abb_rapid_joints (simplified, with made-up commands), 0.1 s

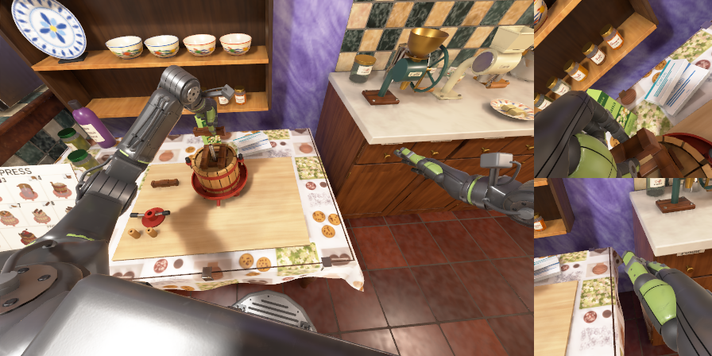R joints 67 83 -76 120 -99 30 -121, 461 -242 285, 7 67 -74, 99 -10 1, 28, tips 55 104 74, 26 141 100, 5 154 102, -18 145 97, -40 123 85. L joints 51 40 -28 95 35 -93 35, 580 309 277, 0 -1 -100, -97 -23 0, 8, tips 15 -30 124, 15 -61 125, 7 -46 63, -10 -43 55, -22 -42 51. Torso joints 446. Base. Camera 97 15 674, 61 14 -78, 22 -98 0
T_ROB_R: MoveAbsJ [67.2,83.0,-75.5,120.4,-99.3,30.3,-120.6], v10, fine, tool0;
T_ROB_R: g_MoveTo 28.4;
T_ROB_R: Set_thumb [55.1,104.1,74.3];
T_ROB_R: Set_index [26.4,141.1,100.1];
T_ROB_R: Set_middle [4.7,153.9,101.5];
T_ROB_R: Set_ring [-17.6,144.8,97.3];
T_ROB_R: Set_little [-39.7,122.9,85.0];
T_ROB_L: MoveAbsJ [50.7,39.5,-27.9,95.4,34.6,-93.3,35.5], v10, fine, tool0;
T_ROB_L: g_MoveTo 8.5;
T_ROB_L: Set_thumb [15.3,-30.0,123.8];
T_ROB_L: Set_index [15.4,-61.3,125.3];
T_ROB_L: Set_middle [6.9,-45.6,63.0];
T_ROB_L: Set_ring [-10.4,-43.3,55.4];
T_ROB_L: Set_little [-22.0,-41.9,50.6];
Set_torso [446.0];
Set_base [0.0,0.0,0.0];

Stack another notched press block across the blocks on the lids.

T_ROB_R: MoveAbsJ [67.1,83.1,-75.5,120.5,-99.3,30.3,-120.6], v10, fine, tool0;
T_ROB_R: Set_index [26.4,143.6,96.1];
T_ROB_R: Set_middle [4.8,153.8,101.5];
T_ROB_R: Set_ring [-17.9,143.9,97.9];
T_ROB_R: Set_little [-39.6,122.8,84.8];
T_ROB_L: MoveAbsJ [46.6,38.7,-28.9,94.5,30.8,-89.0,37.9], v300, fine, tool0;
T_ROB_L: g_MoveTo 0.0;
T_ROB_L: Set_thumb [17.0,-46.4,118.5];
T_ROB_L: Set_index [18.3,-44.8,119.3];
T_ROB_L: Set_middle [6.8,-45.2,63.3];
T_ROB_L: Set_ring [-10.6,-43.7,55.2];
T_ROB_L: Set_little [-21.3,-41.1,51.2];
Set_base [0.0,-0.2,0.0];
